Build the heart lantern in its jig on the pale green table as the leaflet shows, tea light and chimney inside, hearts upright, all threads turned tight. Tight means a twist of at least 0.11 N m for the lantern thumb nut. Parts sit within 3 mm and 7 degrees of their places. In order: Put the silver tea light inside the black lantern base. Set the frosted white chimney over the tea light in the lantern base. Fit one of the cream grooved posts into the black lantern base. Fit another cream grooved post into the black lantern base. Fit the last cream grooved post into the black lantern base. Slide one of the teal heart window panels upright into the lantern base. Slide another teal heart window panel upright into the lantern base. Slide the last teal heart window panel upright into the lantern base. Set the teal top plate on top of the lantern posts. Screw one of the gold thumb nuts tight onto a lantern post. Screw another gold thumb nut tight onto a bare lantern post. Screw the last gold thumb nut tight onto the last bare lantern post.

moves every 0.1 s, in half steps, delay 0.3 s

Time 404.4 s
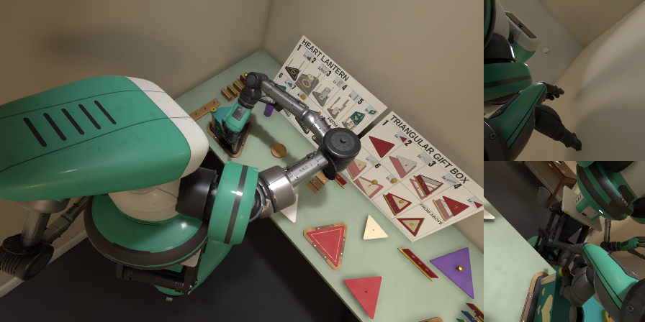C566 R516703361499600499443499418005t512533607i524562609m506545571r490542563l478540557e579643321 L397677355449447567439578515096t515512623i521394624m504394625r487393622l472396602e377688255

Rt503498499i499501499
Rt502497499i499503499
Rt500497500i500503500
Rt495498500i504502500
Rt489500500i509499500
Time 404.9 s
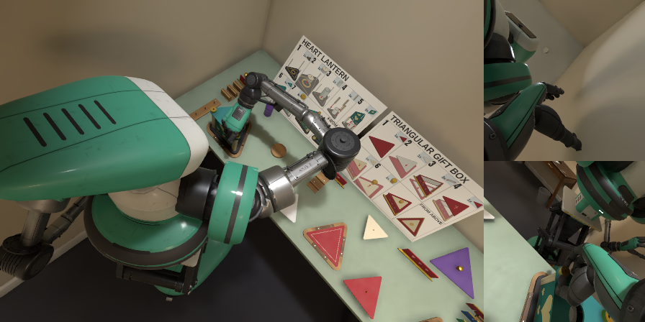C566 R515703361499600499443499418008t519531607i518563609m506545571r490542563l478540557e579643321 L397677355449447567439578515096t515512623i521394624m504394625r487393622l472396602e377688255

Rt487502500i512496500
Rt490503500i509495500
Rt496505500i503495499
Rt502507499i498493498
Rt504508499i495493498
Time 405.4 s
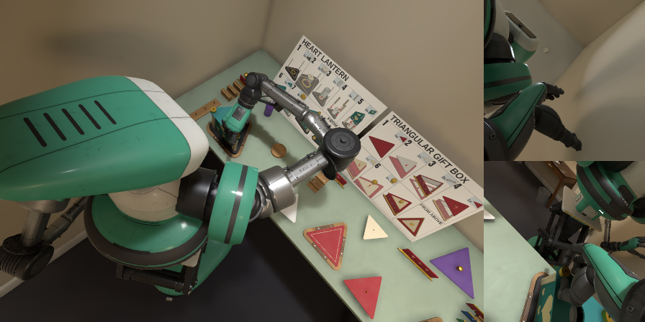C566 R516703360499600499443499418011t510529606i526565608m506545571r490542563l478540557e579643321 L397677355449447567439578515096t515512623i521394624m504394625r487393622l472396602e377688255

Rt505505499
R500500500
Rt505503499i496496498
Rt506502499i495496498
Rt507502498i494497497
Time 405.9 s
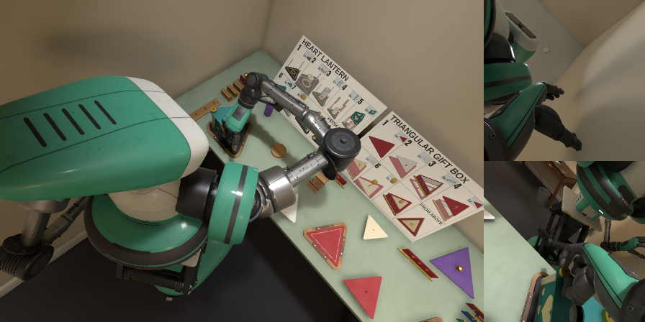C566 R516703360499600499443499418002t507535607i528559608m506545571r490542563l478540557e579643321 L397677355449447567439578515096t515512623i521394624m504394625r487393622l472396602e377688255

Rt508502498i495496498
Rt508503498i495495498
Rt507503498
hold
Rt503499499i499499499
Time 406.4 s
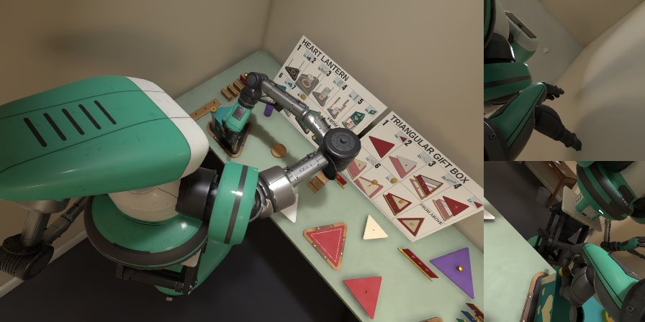C566 R516703361499600499443499418006t513533607i522563609m506545571r490542563l478540557e579643321 L397677355449447567439578515096t515512623i521394624m504394625r487393622l472396602e377688255

Rt502498499i498503499
Rt502497499i499504499
Rt498498499i502503499
Rt492499500i508500500
Rt487501500i511497500
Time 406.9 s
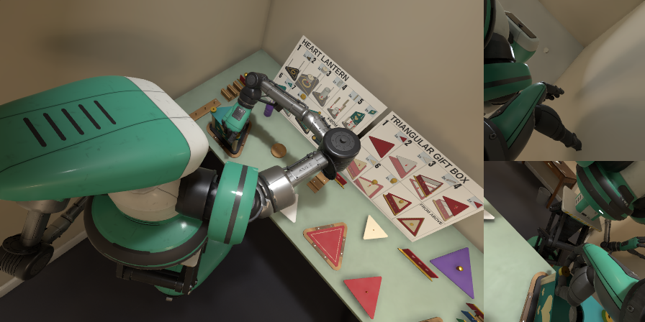C566 R516703360499600499443499418009t519530607i518564609m506545571r490542563l478540557e579643321 L397677355449447567439578515096t515512623i521394624m504394625r487393622l472396602e377688255

Rt487503500i510495500
Rt493504500i505495500
Rt500506500i500494499
Rt504507499i496493498
Rt506506499i496494498
